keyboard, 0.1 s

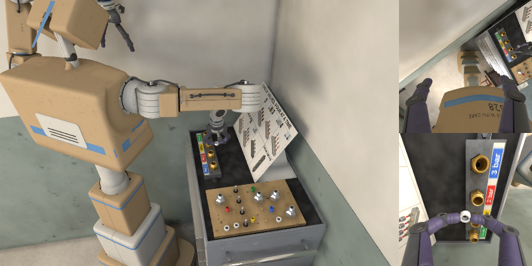R 30 849 965, -2 98 17, -100 -1 -9, 15, tips 0 -17 130, 0 15 130. L -365 406 1099, 0 100 0, 91 0 -42, 126, tips 0 75 146, 0 -74 147. Base. Camera 941, -4 63 78, 100 6 0

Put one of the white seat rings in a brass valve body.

R> a9 f2 w22 x15
